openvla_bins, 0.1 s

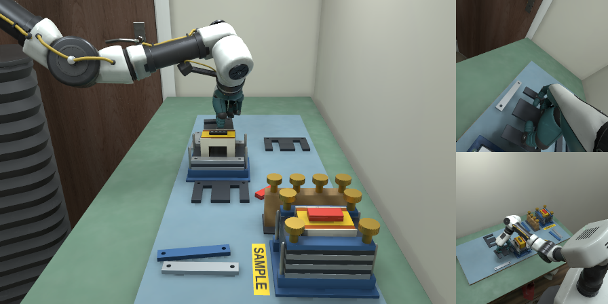R -22 -59 936, -7 91 41, -4 -41 91, 20, tips 17 23 107, 17 71 108, 6 45 63, -10 43 56, -22 42 51. Base. Camera 398, -1 -91 -41

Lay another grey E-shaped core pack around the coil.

128 123 120 128 142 134 13 128 128 128 128 128 128 128 128 128 128 128 128 128 128 128 128 128 128
